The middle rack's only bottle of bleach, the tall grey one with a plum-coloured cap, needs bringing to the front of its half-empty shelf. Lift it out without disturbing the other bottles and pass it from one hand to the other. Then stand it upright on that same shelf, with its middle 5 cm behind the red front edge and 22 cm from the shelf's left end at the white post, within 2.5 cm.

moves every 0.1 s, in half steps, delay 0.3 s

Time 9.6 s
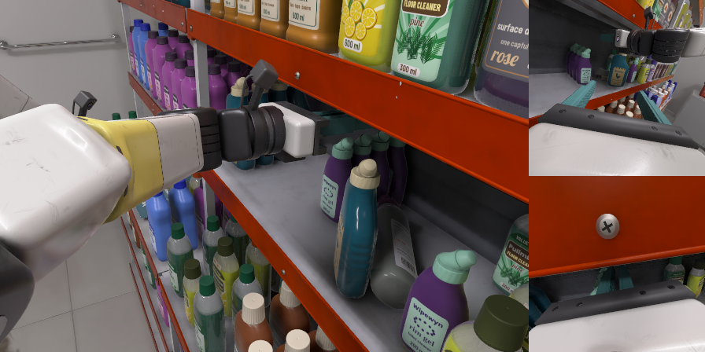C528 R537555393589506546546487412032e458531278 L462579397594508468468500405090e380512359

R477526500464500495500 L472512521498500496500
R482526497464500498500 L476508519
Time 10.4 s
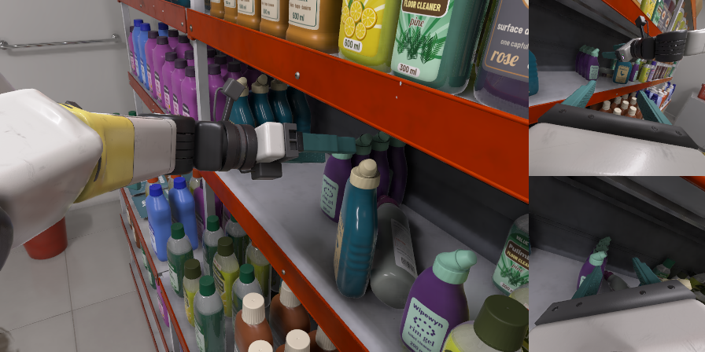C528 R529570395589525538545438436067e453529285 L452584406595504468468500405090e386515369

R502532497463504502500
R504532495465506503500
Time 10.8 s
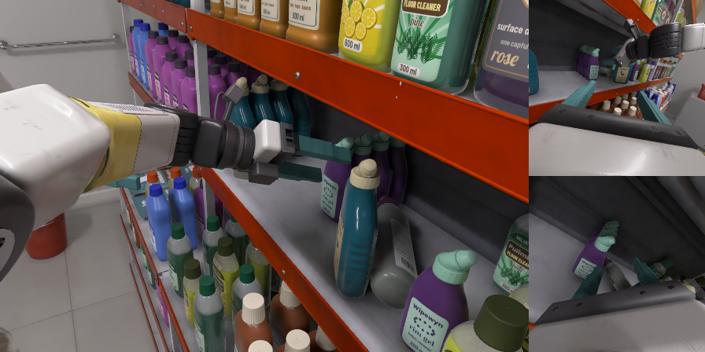C528 R529576395589535528545424452067e453532292 L452584406595504468468500405090e386515369

R518536486467510507500
R525536484468512509500
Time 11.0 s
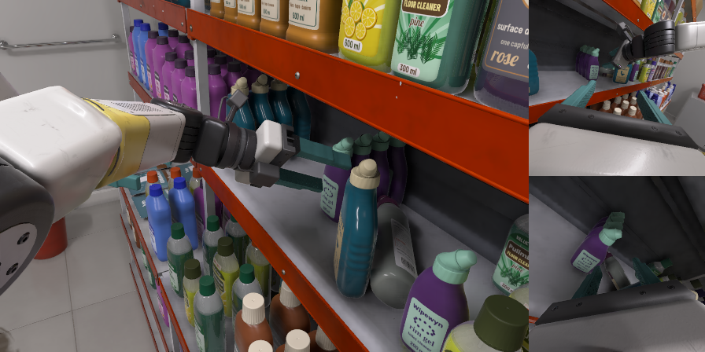C528 R530580395589539521545419462067e454534297 L452584406595504468468500405090e386515369

R535534484470514513500
R544530485474514515500
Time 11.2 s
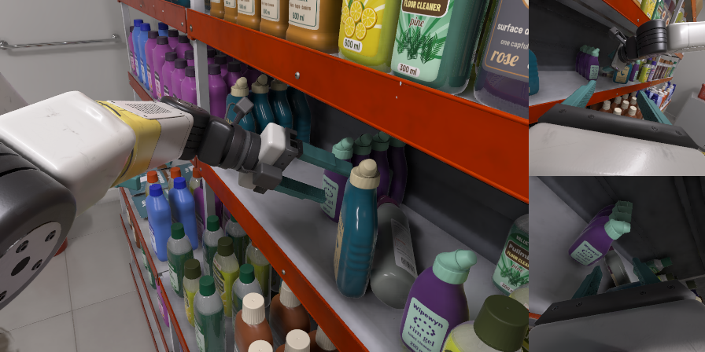C528 R532586393589545510546415474067e455538302 L452584406595504468468500405090e386515369

R541522489481512516500
R536516492489510514500
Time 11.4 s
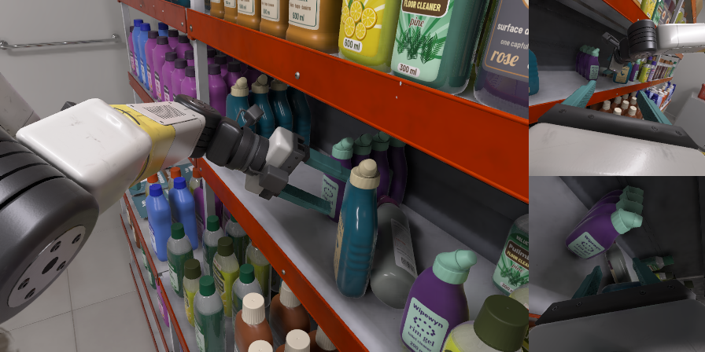C528 R535589392587548502548414481067e457543307 L452584406595504468468500405090e386515369

R526508495493508512500
R520504497496506509500
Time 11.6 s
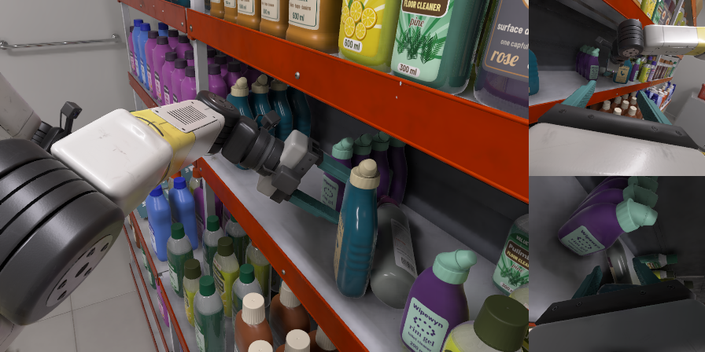C528 R540593391584554493552416486067e458550313 L452584406595504468468500405090e386515369

R515502496496504505500
R511502496498502503500
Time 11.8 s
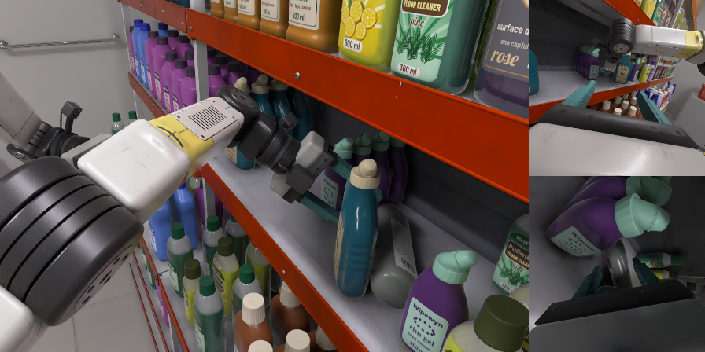C528 R544594391581558488557419487067e459555317 L452584406595504468468500405090e386515369

R504500498
R500498497500500500500
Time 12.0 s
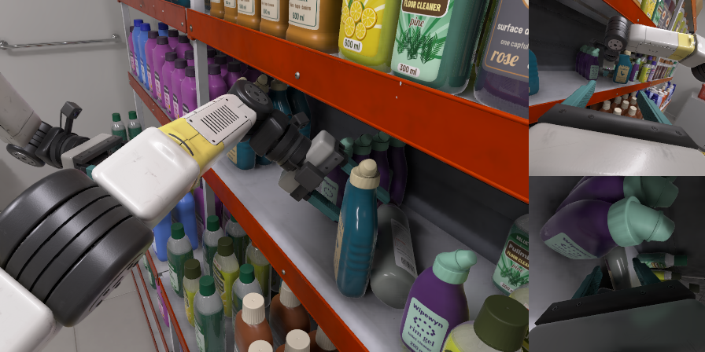C528 R547595391578561485559420487067e459558320 L452584406595504468468500405090e386515369

hold
hold
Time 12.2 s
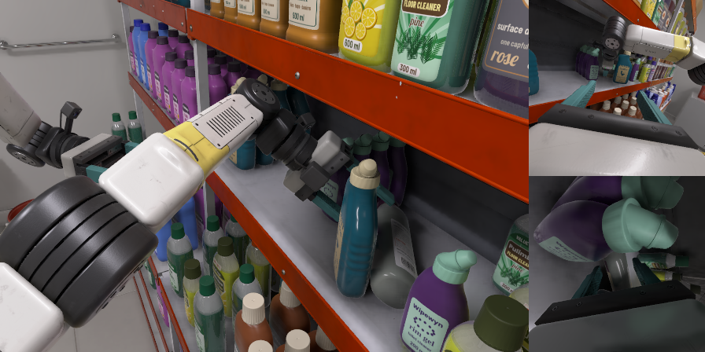C528 R548595391577561484560421488067e459560321 L452584406595504468468500405090e386515369

R501500496502500501495
R504502495500500503500
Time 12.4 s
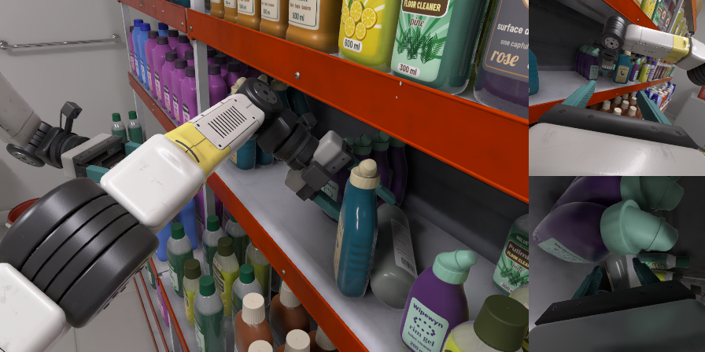C528 R548595391577561484560421488067e459560321 L452584406595504468468500405090e386515369

R509508494501500506500
R512512494502500507500
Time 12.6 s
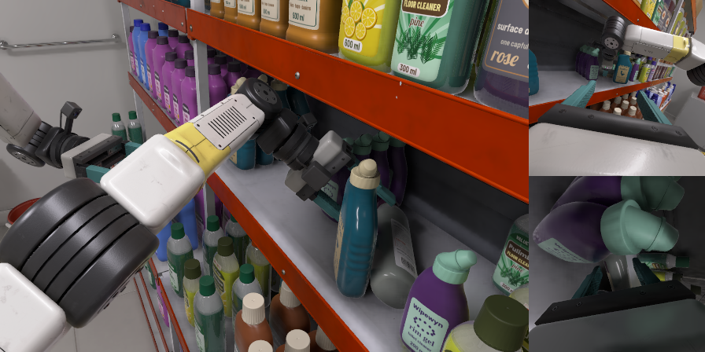C528 R548595391577562484561421488067e459560321 L452584406595504468468500405090e386515369

R513510492502500507500
R512510494502500507500
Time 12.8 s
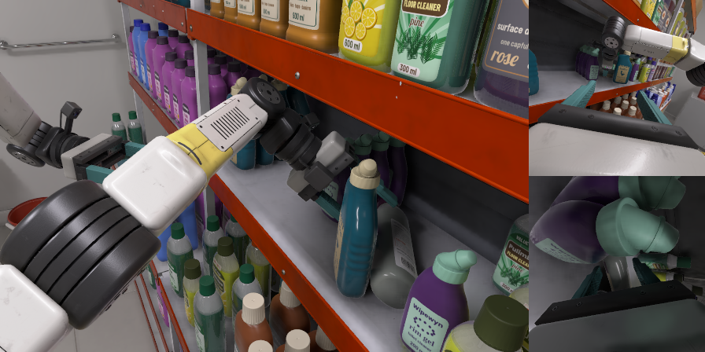C528 R549596391576564484562423488062e460562322 L452584406595504468468500405090e386515369

R509512494502500507500
R509510494501500506500
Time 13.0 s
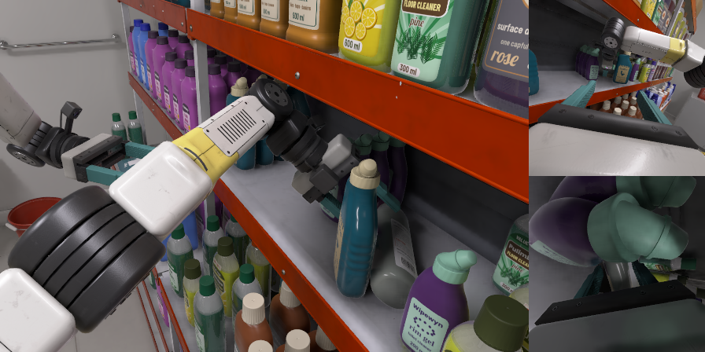C528 R551598390574566485564425487062e460563322 L452584406595504468468500405090e386515369

R506510495501500506500
R505510496502500504500
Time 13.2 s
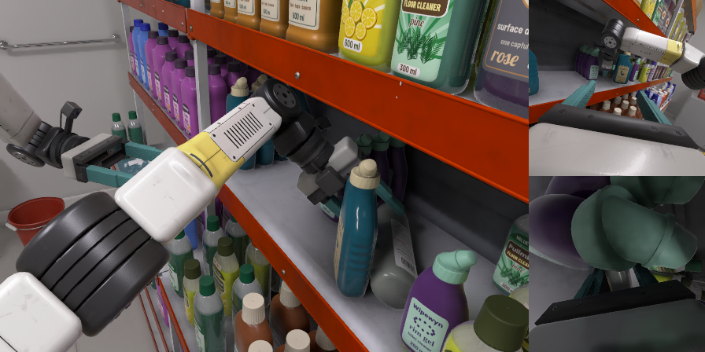C528 R552599390572568485566427486062e461566323 L452584406595504468468500405090e386515369

R505508494502500504500
R505506494
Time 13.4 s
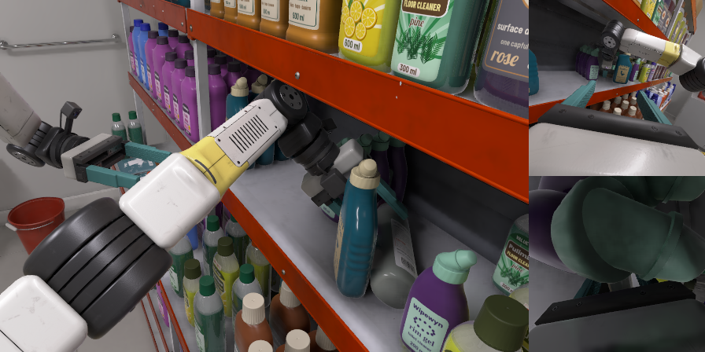C528 R553601390570570485568428486062e461568325 L452584406595504468468500405090e386515369

hold
R502502494500500500500
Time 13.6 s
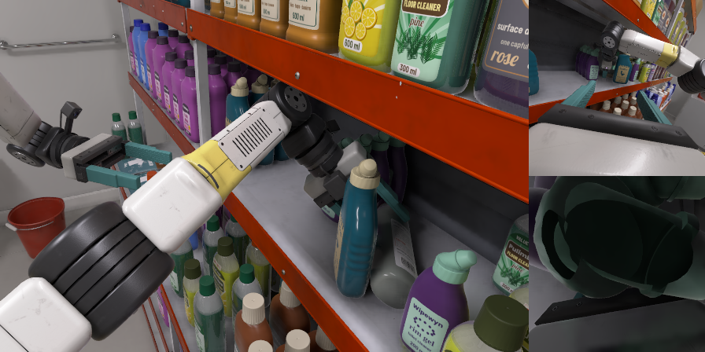C528 R554602390569571486569429486062e461570326 L452584406595504468468500405090e386515369

hold
hold
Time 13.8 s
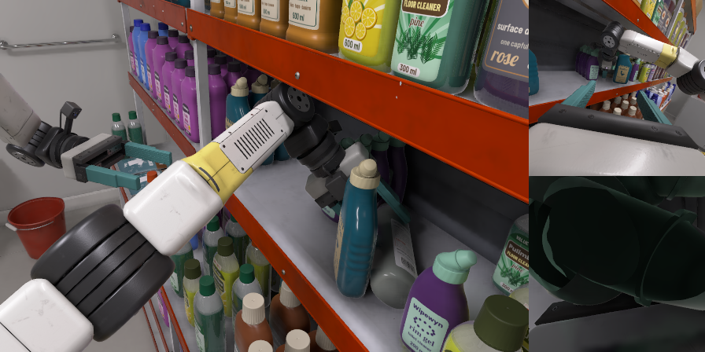C528 R554602390569571486570430486062e461570326 L452584406595504468468500405090e386515369

R502502494498500499460
R502502494498500499460
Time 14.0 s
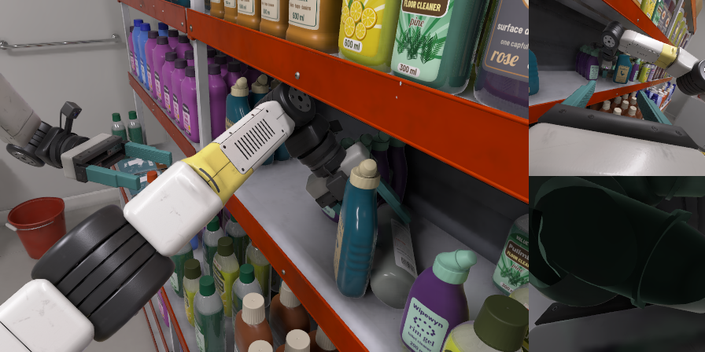C528 R554602390568572486570430486062e461571326 L452584406595504468468500405090e386515369

R499502494500502497460
hold
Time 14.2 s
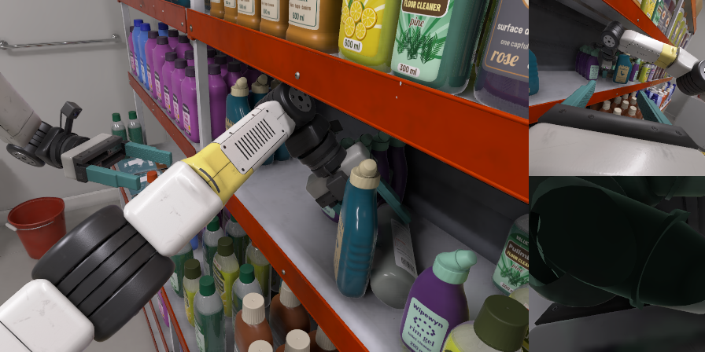C528 R555602390568572486570430486062e461571327 L452584406595504468468500405090e386515369

R499502494500500500460
R499500494500500500490
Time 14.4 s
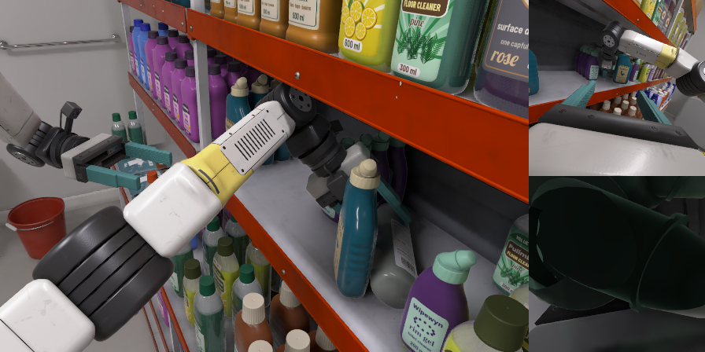C528 R555602390568571486570430486055e461571327 L452584406595504468468500405090e386515369

R499500494500500500490
R496500495500500500490
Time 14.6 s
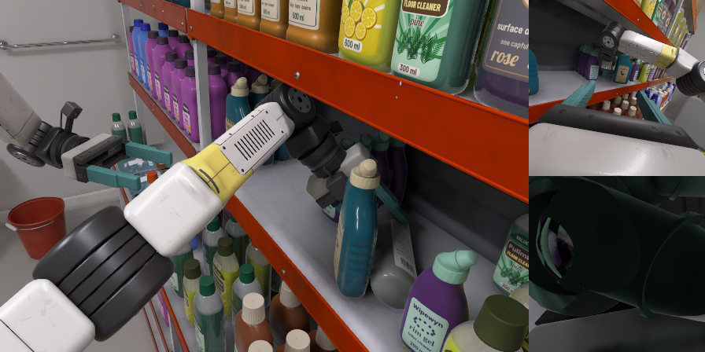C528 R555602389569571486570430486052e461571327 L452584406595504468468500405090e386515369

hold
hold
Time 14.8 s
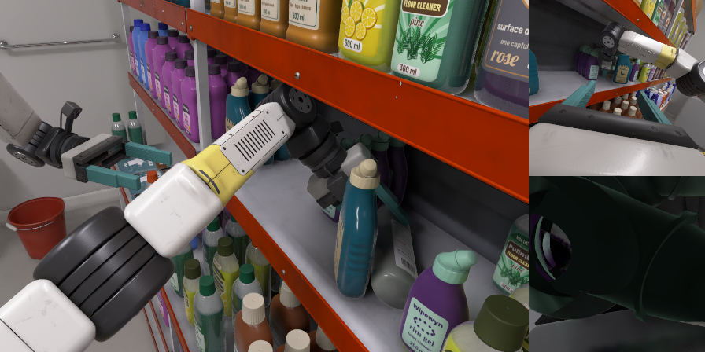C528 R555602389569571486570430486052e461572327 L452584406595504468468500405090e386515369

R496500495
hold
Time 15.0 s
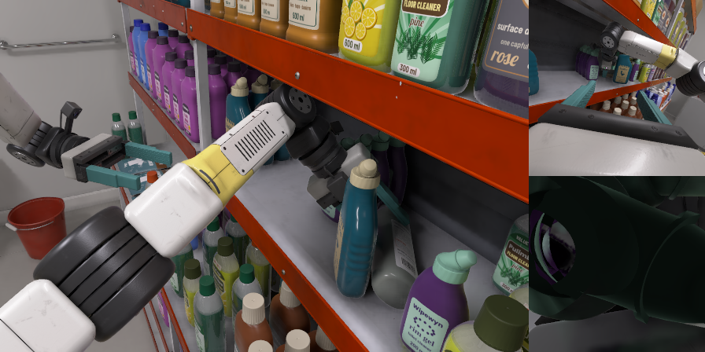C528 R555602389569571486570430486052e461571327 L452584406595504468468500405090e386515369

hold
R496500495500500500500
R499498494500500497500
R500494493499502494500
R504490491499502492500
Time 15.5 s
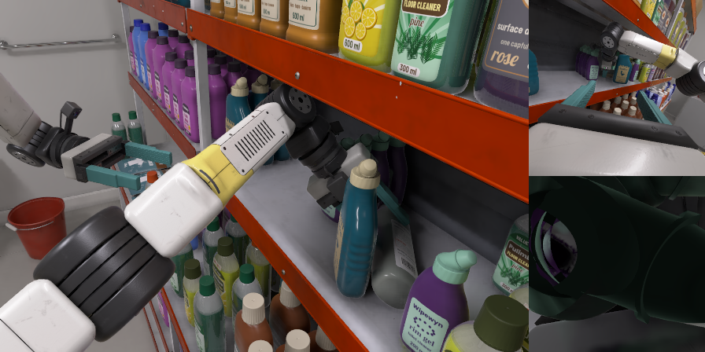C528 R555602389569571485569430486052e461571327 L452584406595504468468500405090e386515369

R504486491497502488500
R507482490495504484500
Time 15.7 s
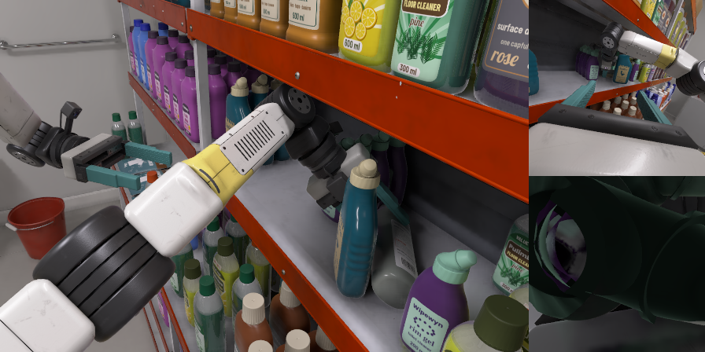C528 R555602389570570485568428486052e461571326 L452584406595504468468500405090e386515369

R507480490494504481500
R507482490494504481500
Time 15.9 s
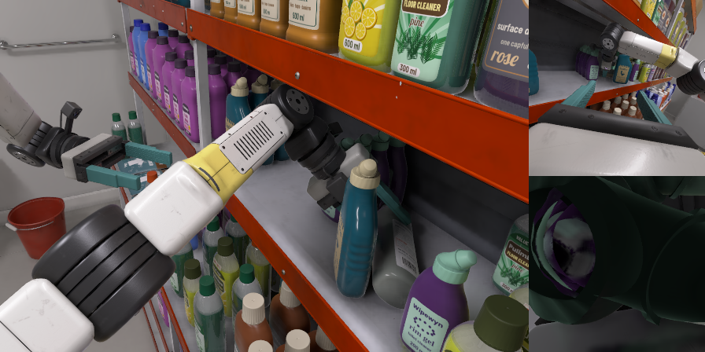C528 R556601389573566483564425486052e461569325 L452584406595504468468500405090e386515369

R508480489496506482500
R506482492497504480500
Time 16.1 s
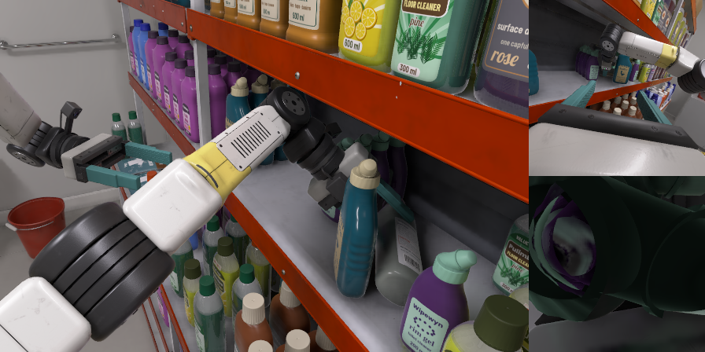C528 R557599388577560481559420487052e461568325 L452584406595504468468500405090e386515369

R505482494497502480500
R505482494496502482500
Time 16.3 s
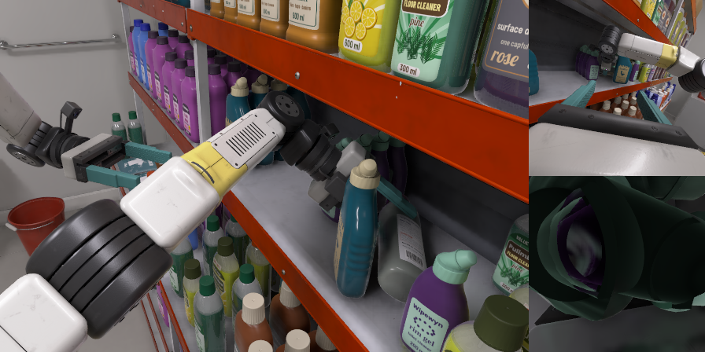C528 R558597388580556479554417487052e460568326 L452584406595504468468500405090e386515369

R502486494498502486500
R499490494498502489500
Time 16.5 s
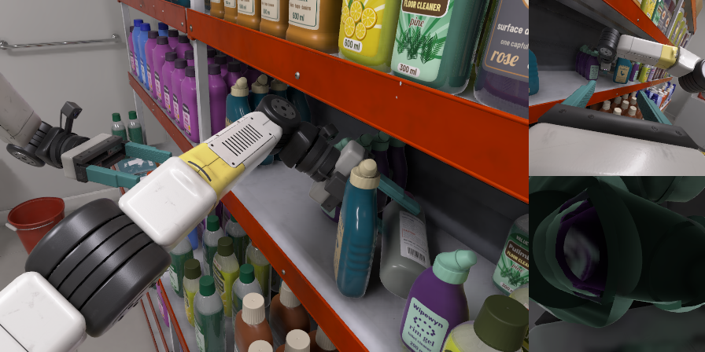C528 R559596387584549477547413487052e460567325 L452584406595504468468500405090e386515369

R499492494
R497496498500500497500
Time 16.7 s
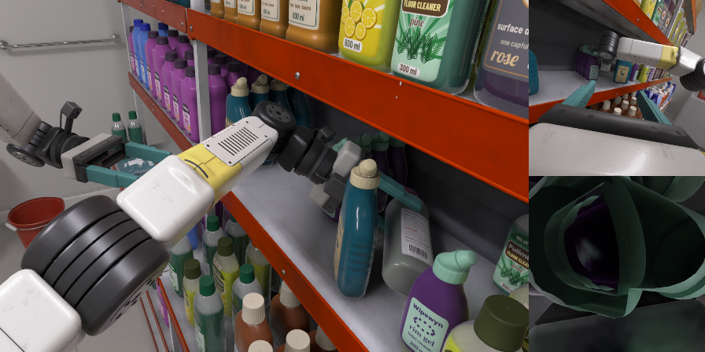C528 R560594387587544476542410488052e460567325 L452584406595504468468500405090e386515369

R498496496
hold
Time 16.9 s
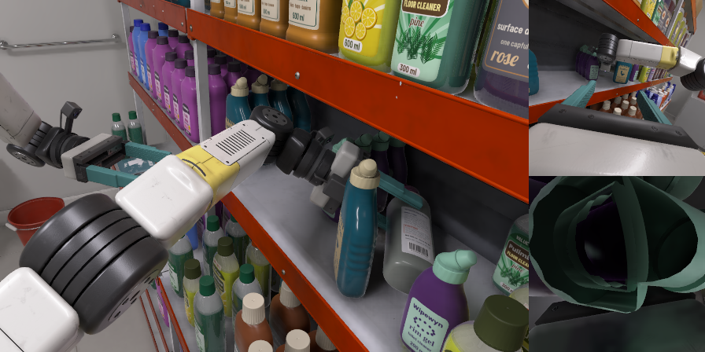C528 R560593387588540475539409488052e460566325 L452584406595504468468500405090e386515369

hold
hold
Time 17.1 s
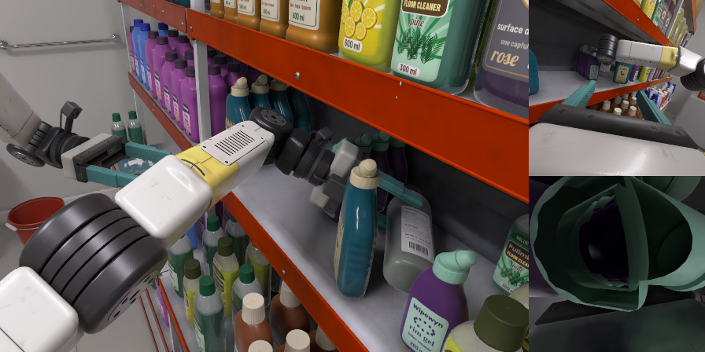C528 R560593387588540475538408488052e460566325 L452584406595504468468500405090e386515369

R500496497500500497500
R500494497500500493500
